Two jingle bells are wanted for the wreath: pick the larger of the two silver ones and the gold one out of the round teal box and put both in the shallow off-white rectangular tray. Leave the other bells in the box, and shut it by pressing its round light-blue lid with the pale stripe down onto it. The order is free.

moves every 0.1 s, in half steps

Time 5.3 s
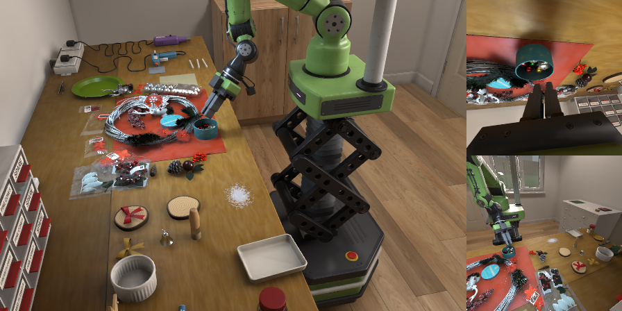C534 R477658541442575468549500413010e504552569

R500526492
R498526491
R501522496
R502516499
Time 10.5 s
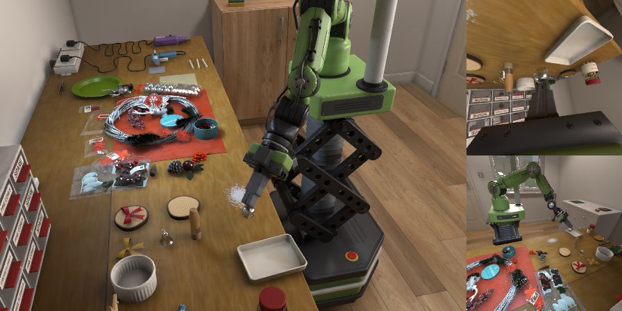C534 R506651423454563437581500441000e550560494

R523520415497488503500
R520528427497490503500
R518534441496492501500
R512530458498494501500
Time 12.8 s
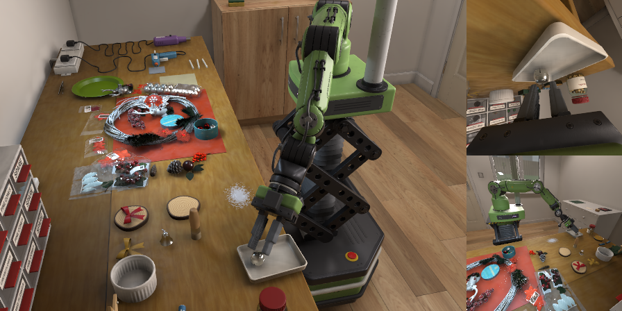C534 R510665405458560432585500447022e552584488

hold
hold
hold
R504482507
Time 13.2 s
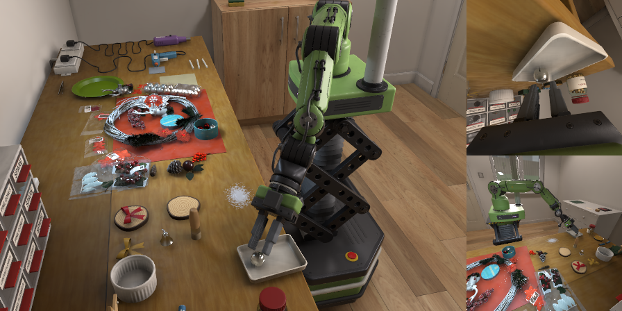C534 R510665405458560432585500447022e552584488

R506466516502500501503
R497448537507500498500
R488442561512502493506
R477442585517502491500
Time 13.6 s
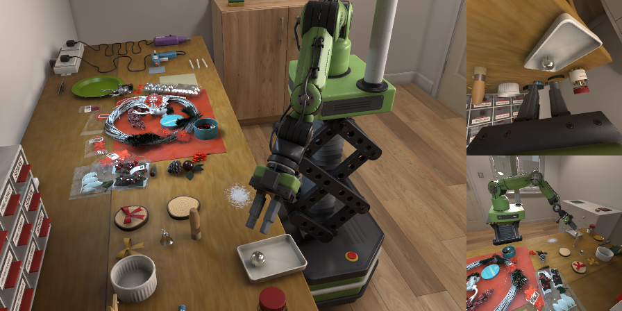C534 R509655414459565436585501447026e551571490

R475452599522502490510
R474468609524500488500e479422542
R475480612525500486504
R475488614525502486500
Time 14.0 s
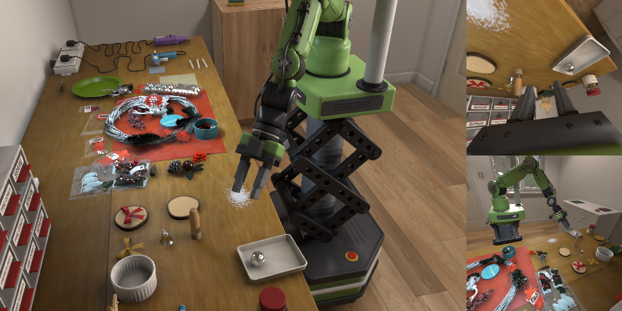C534 R504650436465578448585503447036e546553499

R475490614524502488504
R476494616524502488500
R476496616524500488504
R476496616526500489500
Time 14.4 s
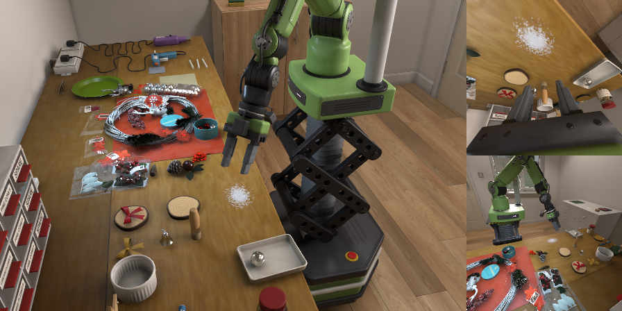C534 R498649459470588462584505447044e541544508

R476496616527500487504
R476498616525500486500
R474498615524500488505
R475498614526500489500
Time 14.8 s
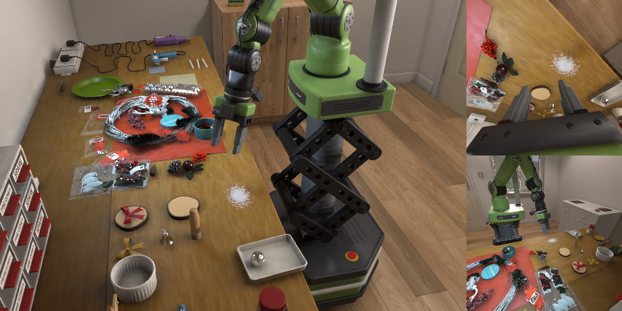C534 R493648482478595478585508448053e535539516

R475498614526500489504
R477500614524500488500
R476500616524500490505
R477500614524500490500
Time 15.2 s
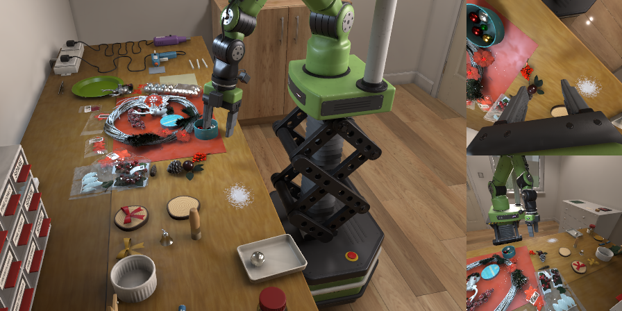C534 R487649505485599495586511450062e531537523

R477502612526500491504
R476506610526500491500
R478512604524500490500e474520505
R481522592519500491500e471530500
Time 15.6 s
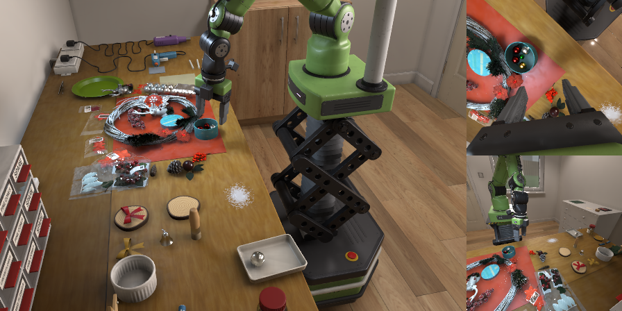C534 R482651527492599512587513452066e526540526

R485534579517500492500
R489546559512500495500
R492548541509500497500
R495544530507498498500
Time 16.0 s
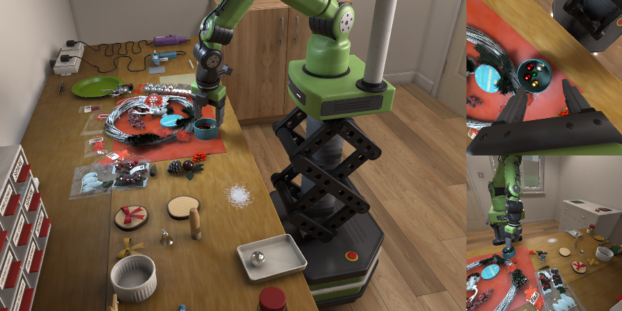C534 R480661538496598520587513453066e519548525

R498534522
R498518514502500501500
hold
hold
hold
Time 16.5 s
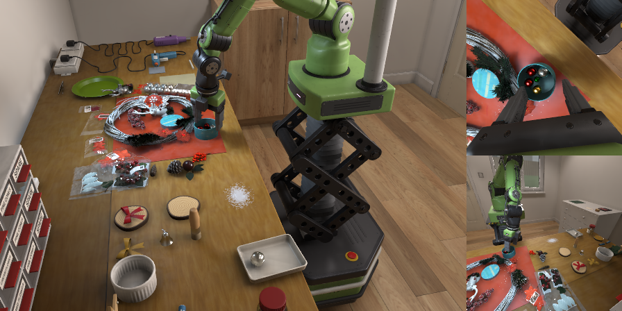C534 R479664540496598521587514454066e516552525

hold
R501500502500496500500
R503504505502490501500
R503508509502482499500
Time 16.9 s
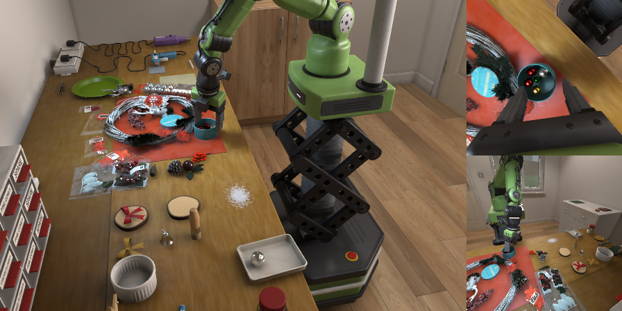C534 R479665540495597522590514458066e516552524

R503512511503476497500
R502514513503474497500
R503514511504474499500
R502512509502480501500
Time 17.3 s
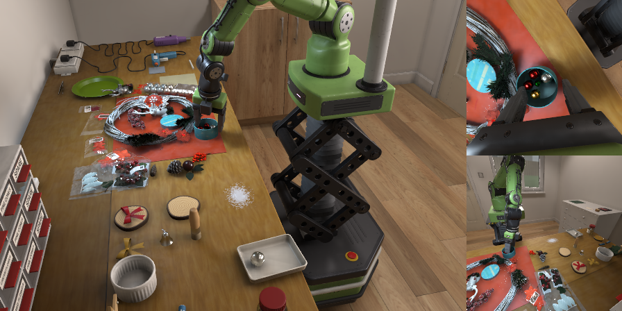C534 R479668542492597523596514475066e516555523

R503512505502488501500
R501510504
R501510502501498498500
R503504503499494498500
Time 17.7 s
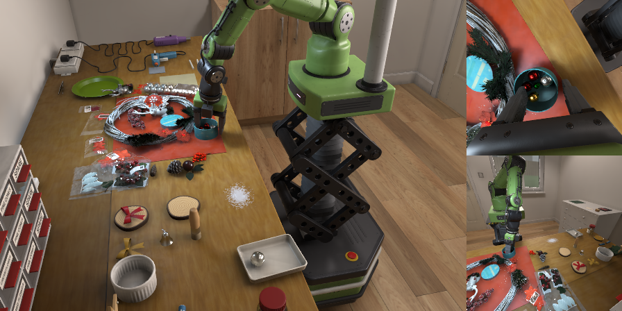C534 R479671543492597524597513479066e515557522

R507498504497490497500
R508496507497488495500
R508496507497488495500
R508496507498486493500
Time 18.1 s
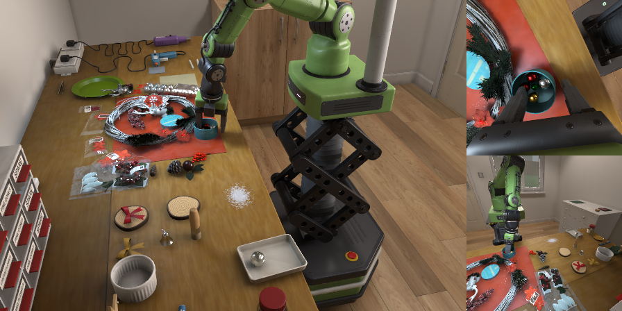C534 R481671543493597521599510487066e515556523

R507496506498486493500
R503496503498486493500
R498496499497488495500
R496496499497488495500
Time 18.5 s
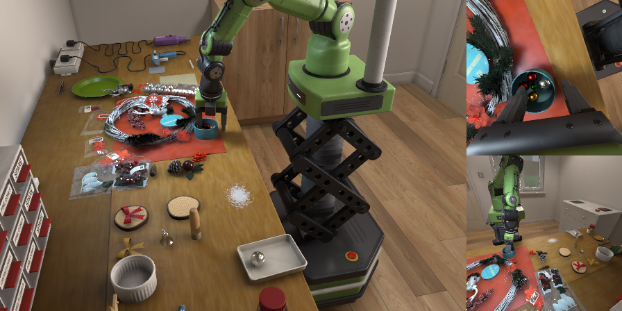C534 R481670544495598519600505497066e514556524

R498496499497486495500
R500498500498486493500
R500498500500488494500
R503498503
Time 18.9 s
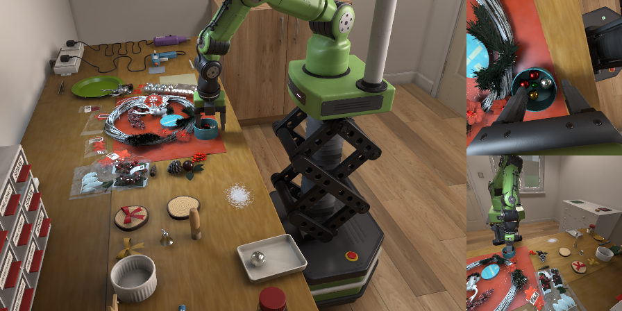C534 R481670543498598518600501506066e513556525

R505496504500496500500
R507496504
R509498505
R509498505
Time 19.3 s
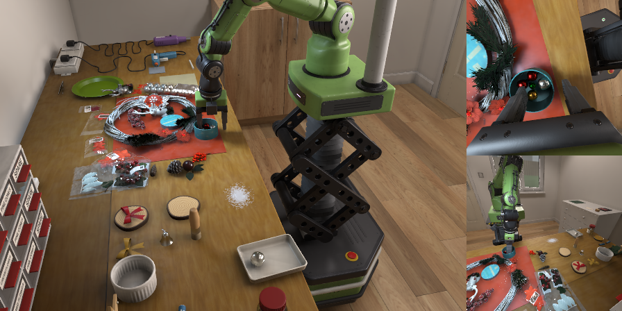C534 R482670544498598518600501507066e514556525

R508496502
R506490502500502500500
R502484501504504499500
R501476498511512499500
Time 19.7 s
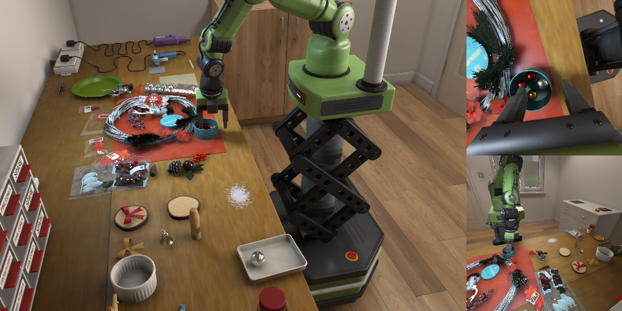C534 R482668544499598521600500505066e515554525

R502474494516518501492
R497474491523524500500
R491476489526526497467
R479484487526528495500
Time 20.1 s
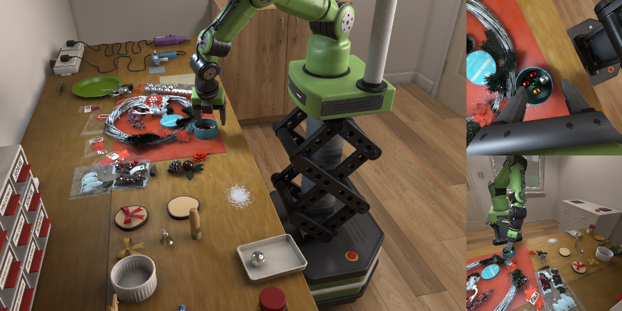C534 R481663541504593536599500488059e518555520

R470494487525526495460
R471498491520520497471
R481498494513512498500
hold
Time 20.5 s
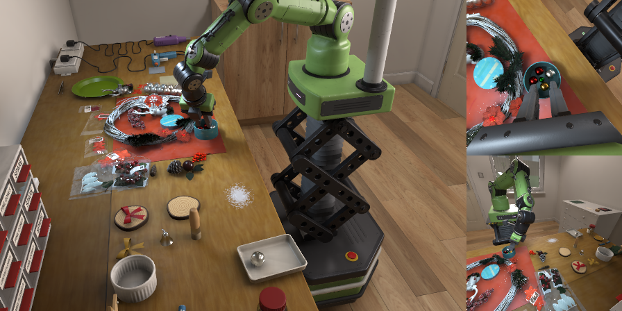C534 R476663539512588546597500475023e515564517

hold
R501498502
hold
R501500502500502500500
R502506507502504501500
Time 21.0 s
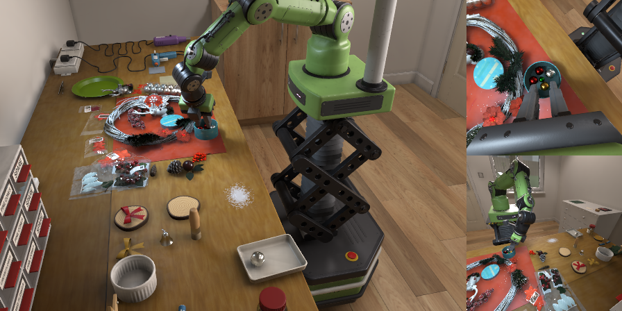C534 R476663539512588546597500474023e514565517

R503514511502506499500
R504520516
R504524516500504500500
R505526518
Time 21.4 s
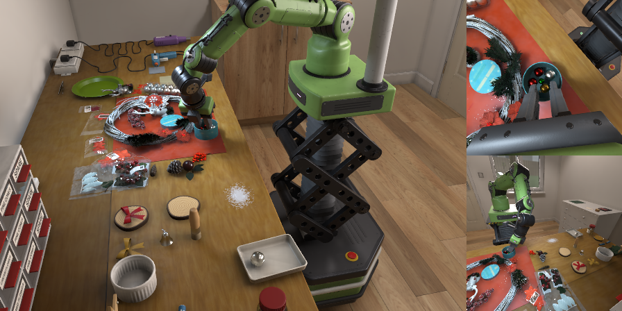C534 R476666540514588546596500472023e513567518

R504528520
R504522516
R504508507
hold
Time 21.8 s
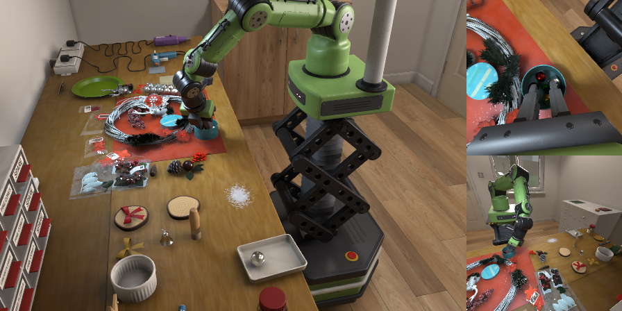C534 R476670543514587547596500471023e512570519

hold
R503504503500500500497
hold
hold
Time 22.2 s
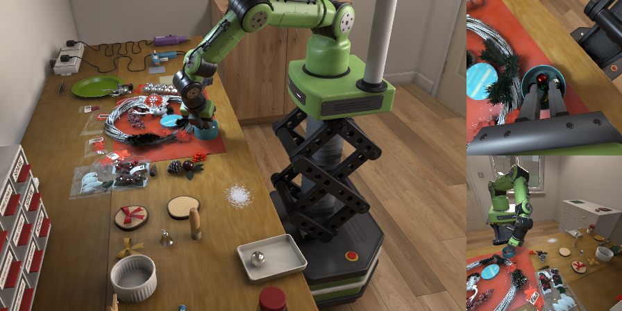C534 R476670543514587547596500471020e512570518

R503504503500498500497
hold
R502504501498500501497
R502504501498500501500
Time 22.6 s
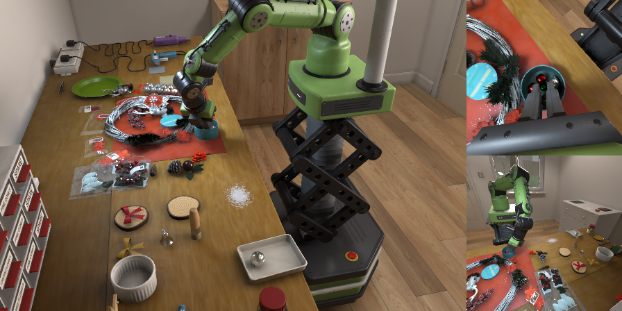C534 R477670543514587547596500471014e512570518

R501504502499500502497
hold
R501504502499500502497
hold
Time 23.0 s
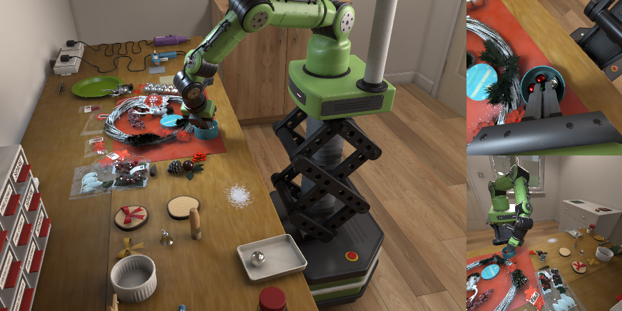C534 R477669543514587548596500471007e512570518

R499504502498498499497
hold
hold
hold
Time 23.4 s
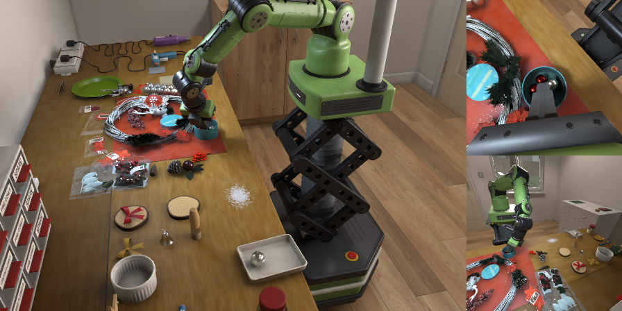C534 R476670544514587548596500472000e512570518

R505504497498500501500
hold
hold
hold
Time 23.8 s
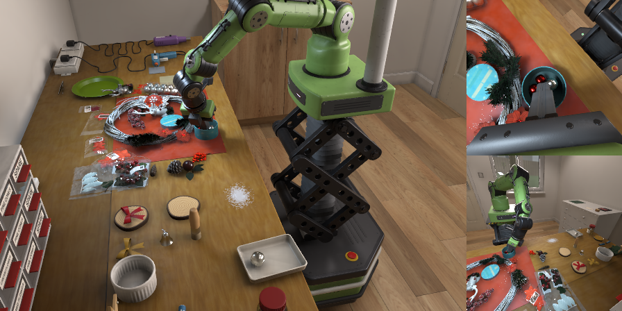C534 R476670544514587548596501471000e512570518

R502496499
R502486499498498499506
R502470499
R504460499498496501516
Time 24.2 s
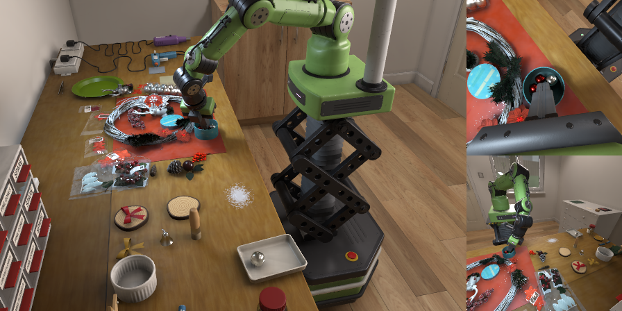C534 R477666543513587547596500472000e513568518

R508470500491488503500
R510486501486480506532
R512496501482474505500
R514498502482470505525
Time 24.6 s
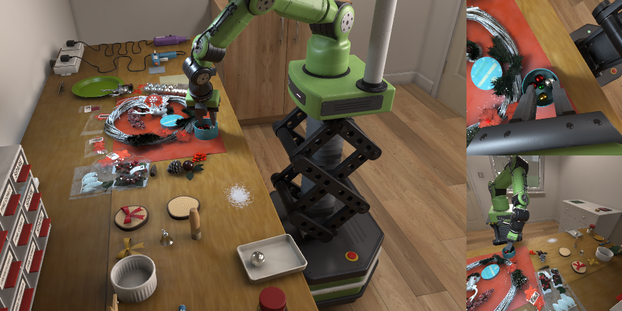C534 R479664543504592539599501487039e516559518

R514498502480468504500
R515496500480470504516
R512496501480472503500
R512498501483474501506
